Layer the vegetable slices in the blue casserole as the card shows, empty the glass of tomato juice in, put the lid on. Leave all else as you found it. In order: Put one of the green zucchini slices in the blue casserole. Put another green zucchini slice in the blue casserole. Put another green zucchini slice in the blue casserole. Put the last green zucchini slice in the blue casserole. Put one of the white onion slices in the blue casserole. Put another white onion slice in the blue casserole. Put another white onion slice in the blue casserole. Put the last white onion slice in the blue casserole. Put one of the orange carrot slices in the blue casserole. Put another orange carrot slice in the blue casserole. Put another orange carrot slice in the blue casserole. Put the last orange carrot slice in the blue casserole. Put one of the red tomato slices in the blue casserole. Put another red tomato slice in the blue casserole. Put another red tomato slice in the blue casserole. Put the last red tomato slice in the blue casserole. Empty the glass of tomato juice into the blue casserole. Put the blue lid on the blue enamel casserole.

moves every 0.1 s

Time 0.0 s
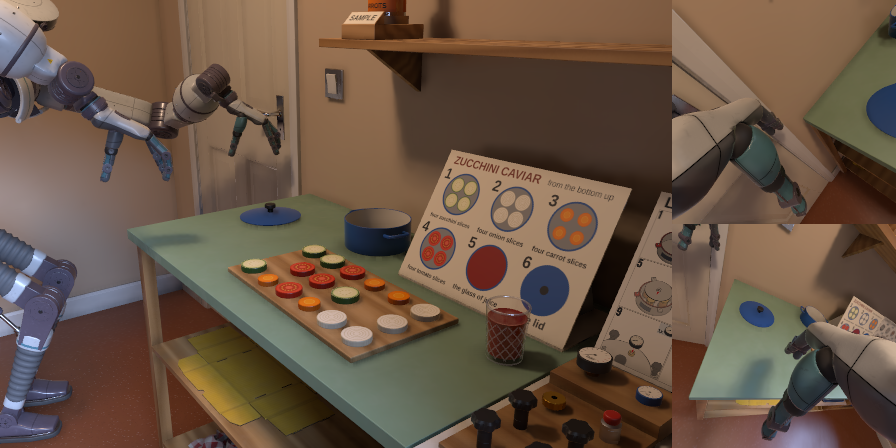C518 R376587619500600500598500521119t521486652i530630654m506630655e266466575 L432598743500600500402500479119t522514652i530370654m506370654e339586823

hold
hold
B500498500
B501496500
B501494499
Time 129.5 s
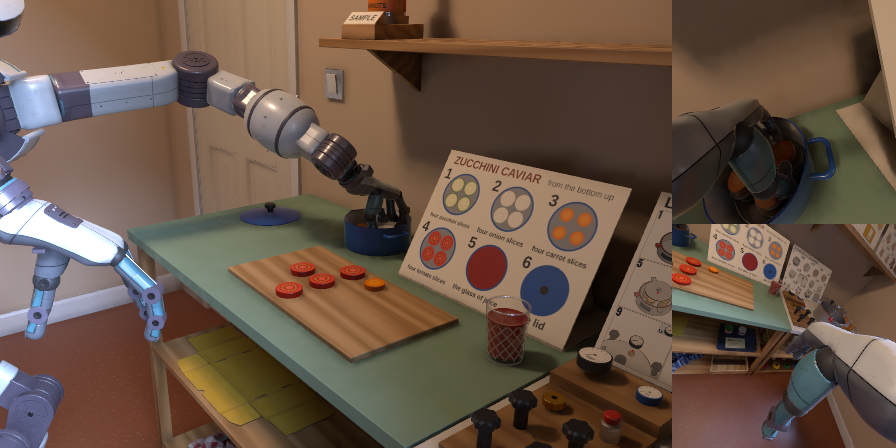C518 R424587423500600500600500509119t521486652i530630654m506630655e310466393 L532624610519598489429506430021t524471633i525413635m509446585e409534654

L500497500t500500501i500500501m500500501
L500496500t499505503i499495503m500500505
L500496500t498508504i498492504m500500507
L500494500t498507504i498493504m500500506
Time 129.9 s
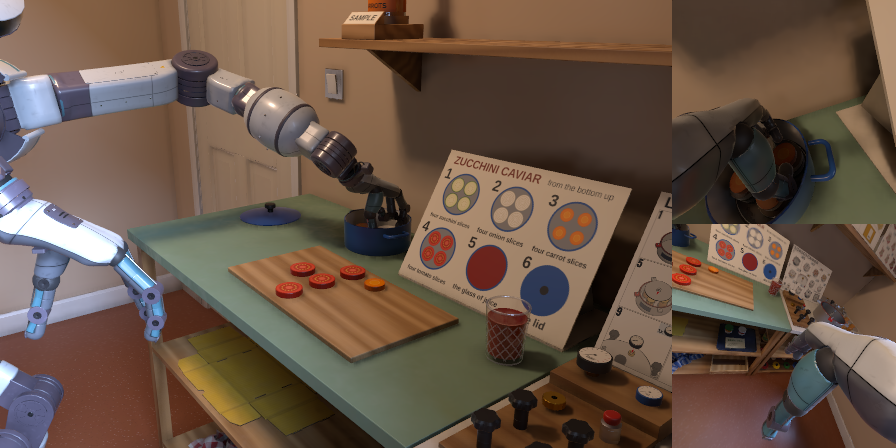C518 R424587423500600500600500509119t521486652i530630654m506630655e310466393 L532622610519598489429506430028t523475636i524408638m509446589e409533654

L499492500i499496502
L499488501e499492501
L499483501e498488501
L499475499t501500500e497486502
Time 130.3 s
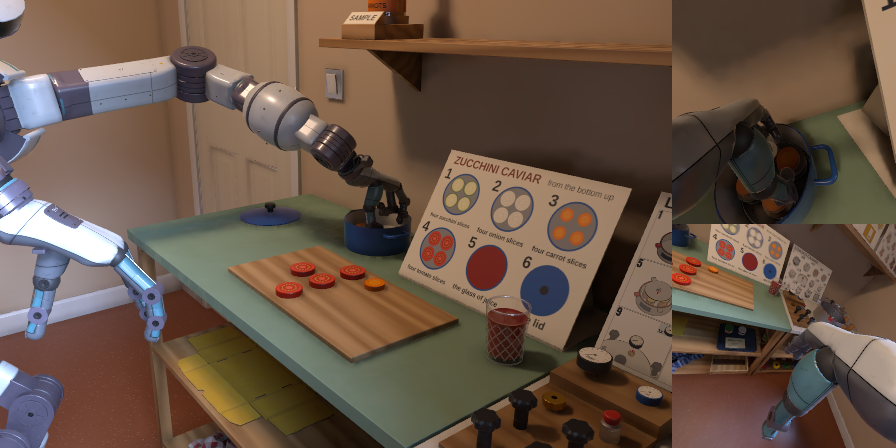C518 R424587423500600500600500509119t521486652i530630654m506630655e310466393 L532618610519598489429506430034t522479639i523404640m509446592e408530655

L499470495501502500500e496485502
L497469481502508501500e498482498
L494472466503513502500
L492481453504517503500
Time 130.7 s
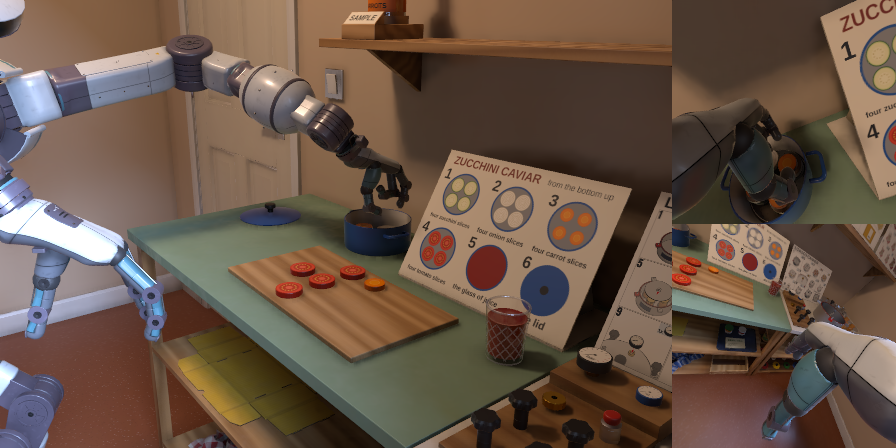C518 R424587423500600500600500509119t521486652i530630654m506630655e310466393 L530605603517598490422507437034t523479639i523404640m509446592e407523654

L490491447504519503500e507492487
L490498445504519503500e509492483
L490499444504519503500e510493481
L490501444504519503500e511495479
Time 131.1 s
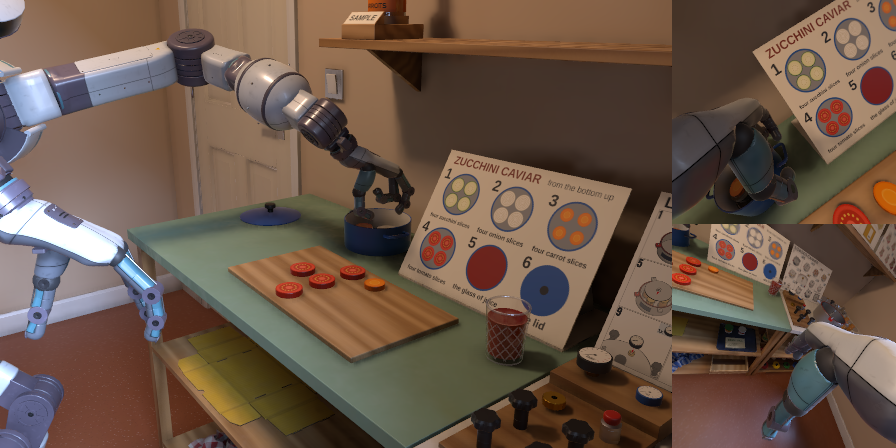C518 R424587423500600500600500509119t521486652i530630654m506630655e310466393 L526603580510599493408507462034t523479639i523404640m509446592e411520647

L490502444503519502500e511499480
L490508446503519503500e511501479
L491513449504519503500e513506477
L492524454504518503500e512510478
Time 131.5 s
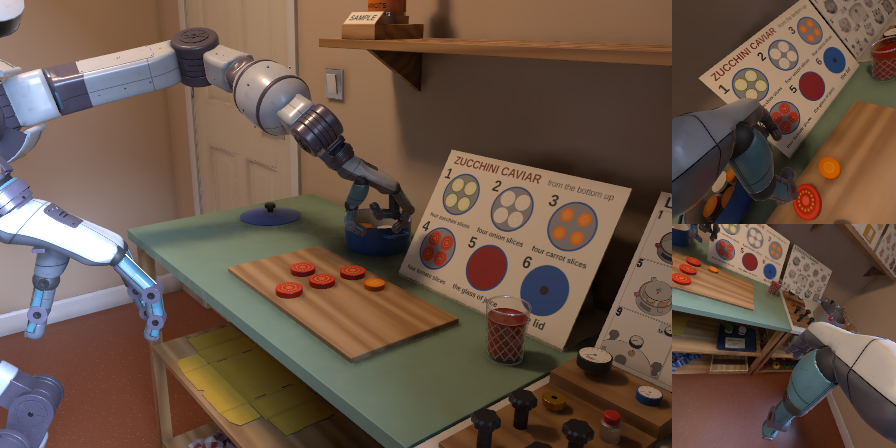C518 R424587423500600500600500509119t521486652i530630654m506630655e310465393 L522605560505600496401504486034t523479639i523404640m509446592e416520638

L493532462503517502500e512515480
L496533476501511501500e510517487
L498526489500505500500
L499515498500502500500
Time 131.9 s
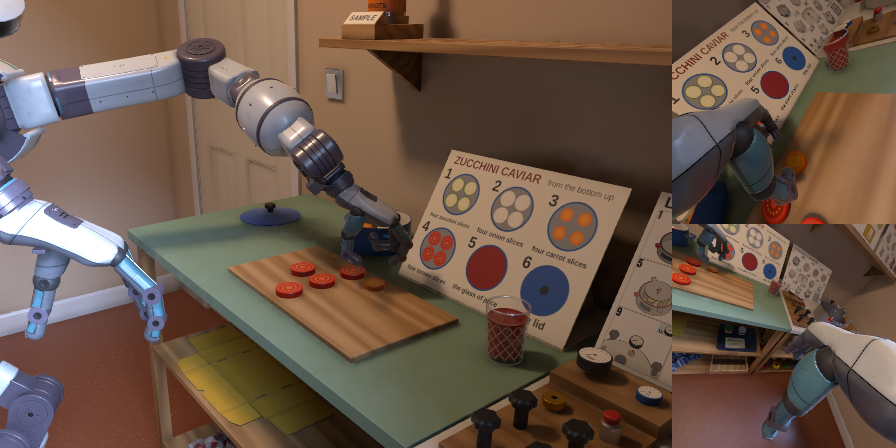C518 R425587422500600500600500509119t521486652i530630654m506630655e310465393 L519618546502600500400502506034t523479639i523404640m509446592e420526631

L500507500
L501501500
hold
hold
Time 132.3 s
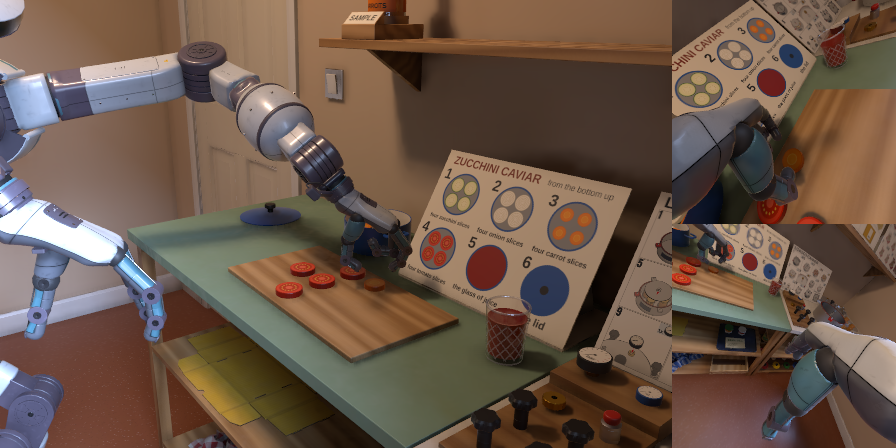C518 R424587422500600500600500509119t521486652i530630654m506630655e310466393 L519620546502600500400502507034t523479639i523404640m509446592e420527631

hold
L501508499
L502515497
L501519497
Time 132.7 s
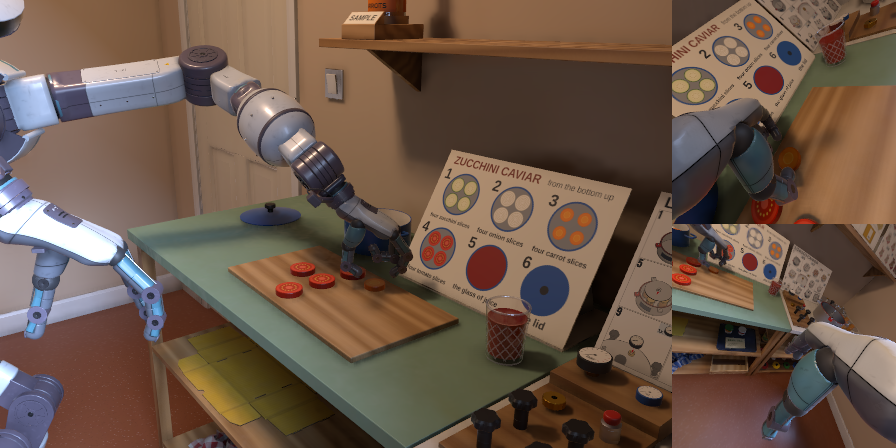C518 R424587423500600500600500509119t521486652i530630654m506630655e310466393 L519624545502600500400502507034t523479639i523404640m509446592e421530630

L501516499e502508497
L500511501e502504497
L499507501
L499505500
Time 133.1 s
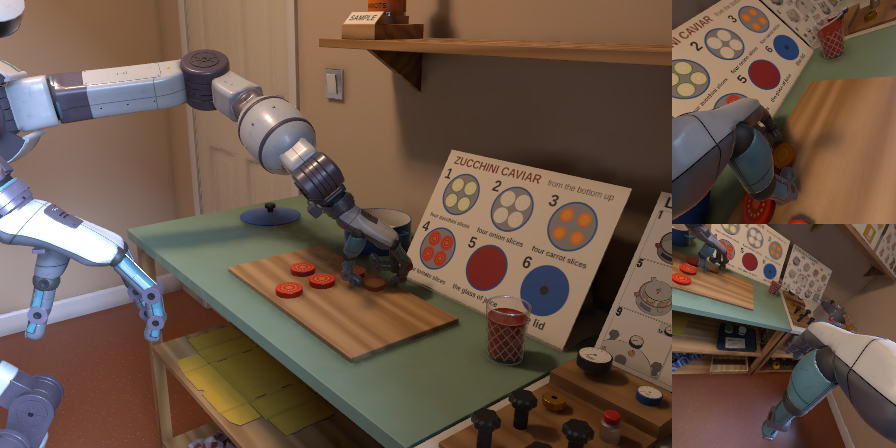C518 R424587423500600500600500509119t521486652i530630654m506630655e310466393 L519629545502600500400502507034t523479639i523404640m509446592e421532629

L500504499499500500500
hold
hold
L500505501t501499497i500502497
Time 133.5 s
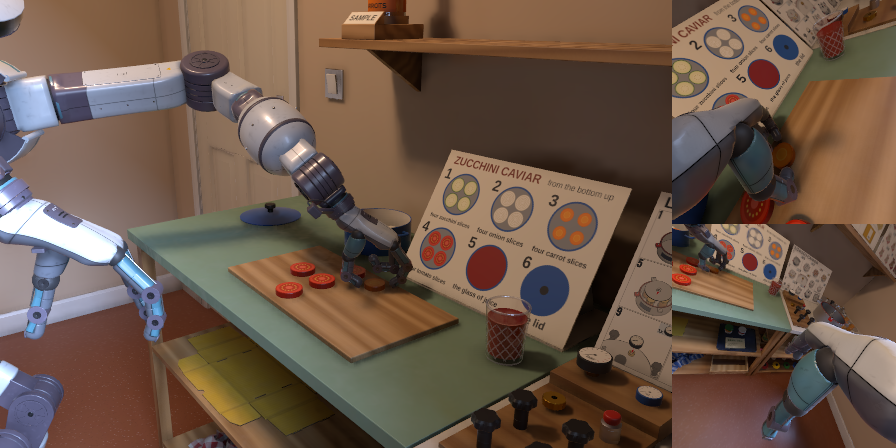C518 R424587423500600500600500509119t521486652i530630654m506630655e310466393 L519629545502600500400502507034t523479638i523404640m509446592e421533629

L500507501t501498498i500501500
Lt501497500i501504500m500500499
Lt501494500i501506499m500500496
Lt501491499i501509498
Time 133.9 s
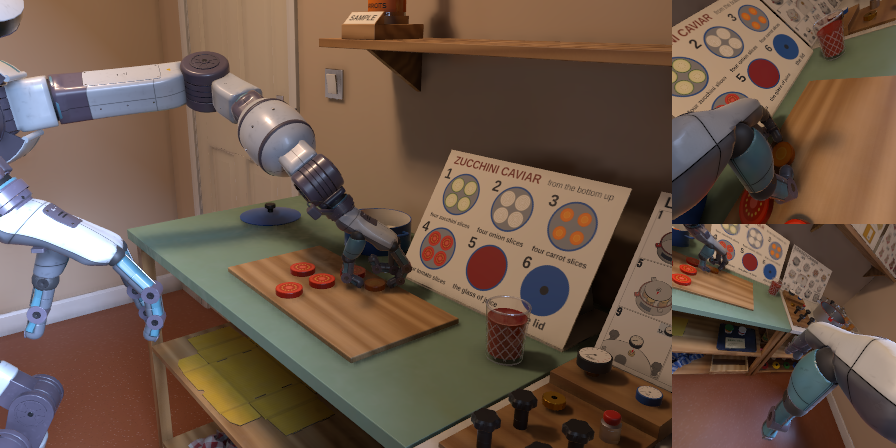C518 R424587423500600500600500509119t521486652i530630654m506630655e310466393 L519630545502600499400502507027t523475636i524410638m509446590e421533629

Lm500500496
Lt501493497i501507496m500500496
Lt501495496i501505496m500500496
Lt501497497i501502497m500500496
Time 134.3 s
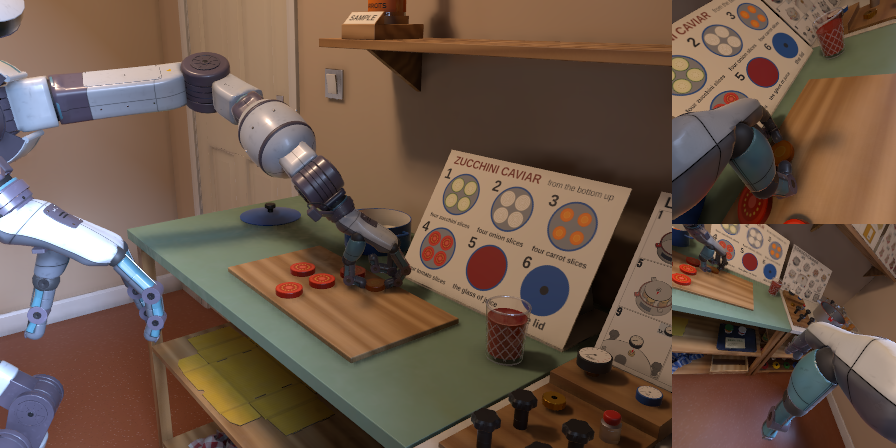C518 R424587423500600500600500509119t521486652i530630654m506630655e310466393 L519631545502600499400502507020t524470633i525414634m509446585e421534629

Lt500500499i500499500m500500496
Lt500499500m500499500
Lt500498500i500502500
L500500500m500500502
L500500500
L500499500
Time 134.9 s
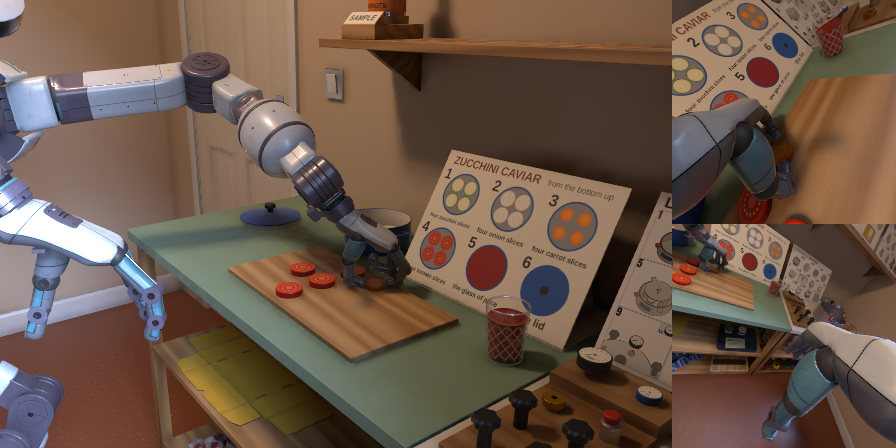C518 R424587423500600500600500509119t521486652i530630654m506630655e310466393 L519631545502600500400502507022t524471633i525413635m509446584e421534629

L500497500
L500495500
L500491500
L500488500
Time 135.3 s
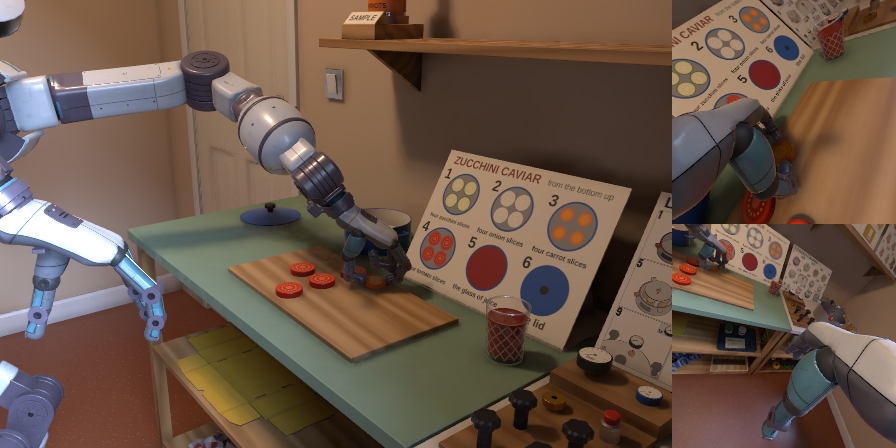C518 R424587423500600500600500509119t521486652i530630654m506630655e310466393 L519628545502600500400502507021t524471633i525413635m509446584e421533630

L500486500e499490500
L500484501e498488501
L501479504501501500500e497486503
L501474511501502500500e495485510
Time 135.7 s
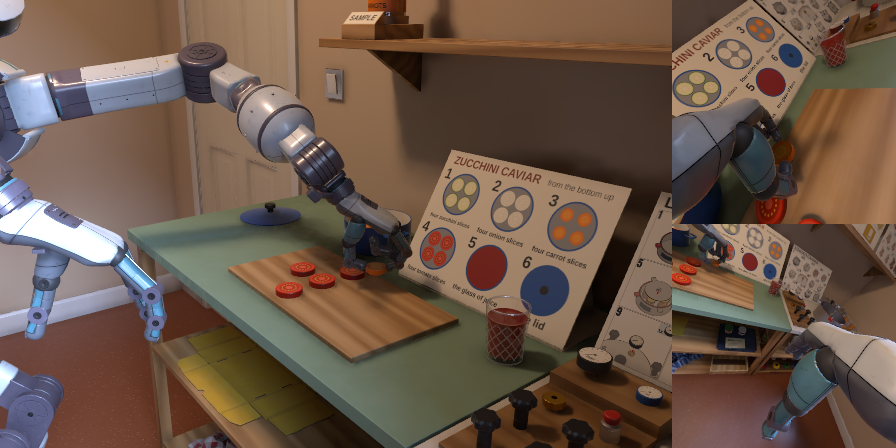C518 R424587422500600500600500509119t521486652i530630654m506630655e310465393 L520620546502600500400502508021t524471633i525413635m509446584e420528631

L502468522502504499500e490482517
L504464533503507499500e486481524
L505467541503508499500e482484530
L506473546503509498500e481489532
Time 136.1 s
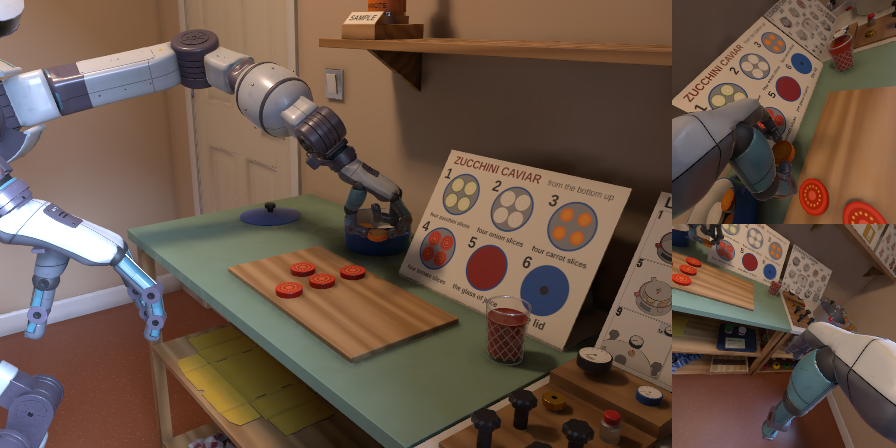C518 R424587423500600500600500509119t521486652i530630654m506630655e310465393 L521606561505600504402504518021t524471633i525413635m509446584e415521640

L507483550503509498500e482495531
L508489552503508498500e482499530
L507497554503508499500e483503528
L507499554503508499500
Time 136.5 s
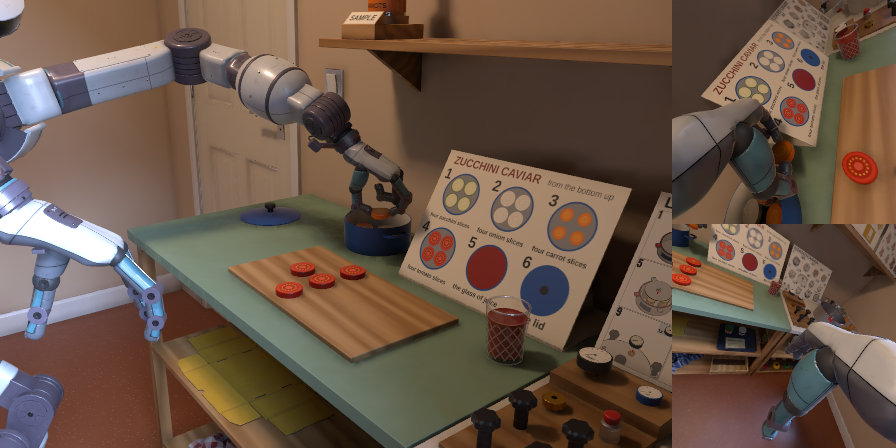C518 R424587423500600500600500509119t521486652i530630654m506630655e310466393 L524602580508599508404505529021t524471633i525413635m509446584e407520653

L507500554503508498500
L507501554504508498500e484510524
L507501554504508498500e485509521
L507501554503508498500e486511520
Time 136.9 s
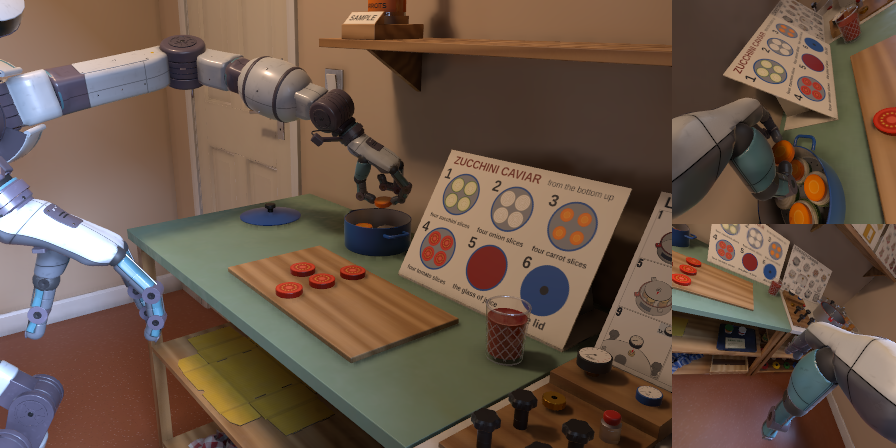C518 R424587423500600500600500509119t521486652i530630654m506630655e310466393 L528602606512599512409506542021t524471633i525413635m509446584e401524663

L506507552503508498500e488516518
L506511547503507498500e490518515
L504517533502505499500e495518509
L503518518502503499500e498512504
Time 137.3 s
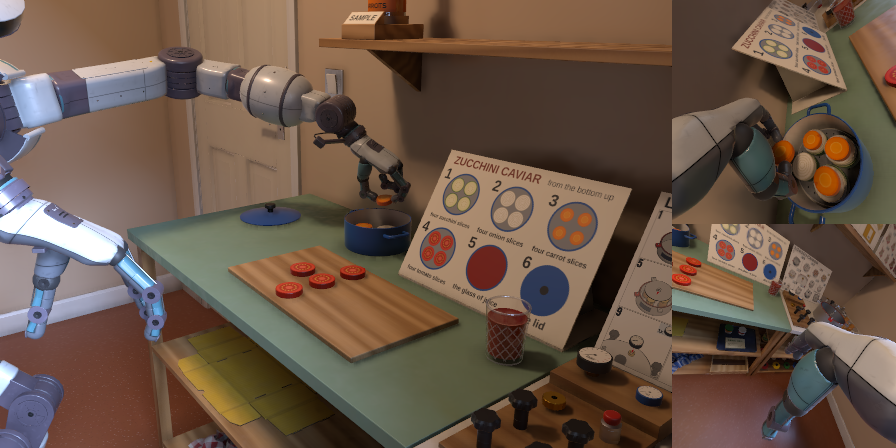C518 R424586423500600500600500509119t521486652i530630654m506630655e310466393 L530608623515598514414506550021t524471633i525413635m509446584e396531670

L501513506
L500506501
L500500500500500500500
hold
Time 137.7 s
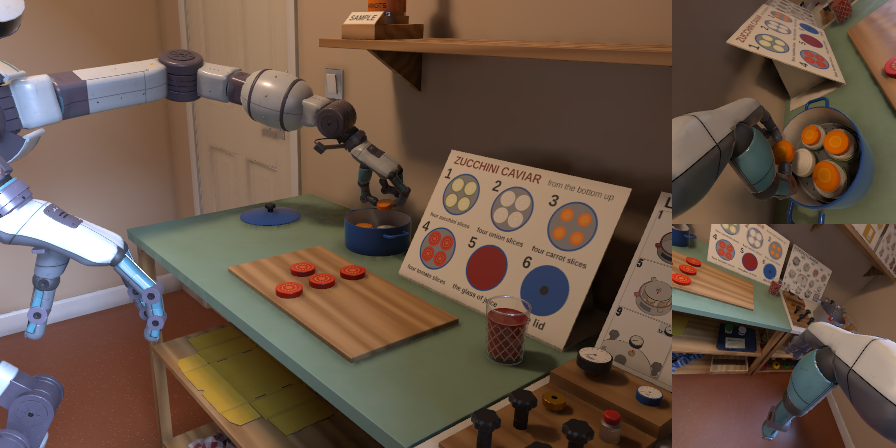C518 R424587422500600500600500509119t521486652i530630654m506630655e309466393 L530610624516598515414506551021t524471633i525413635m509446584e397533670

hold
hold
L500509499
L500519498
L501527499
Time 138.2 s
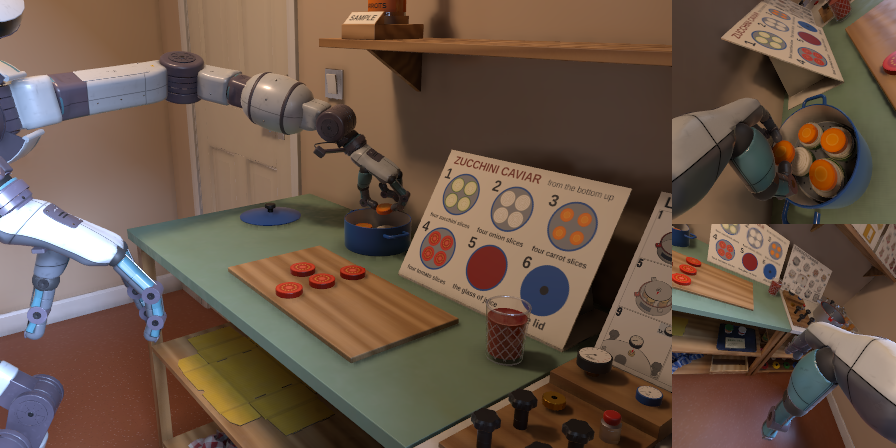C518 R424587422500600500600500509119t521486652i530630654m506630655e310466393 L530614624516598515414506551021t524471633i525413635m509446584e397535669

L502527500e505511496
L502522501
L501513502
L500507502
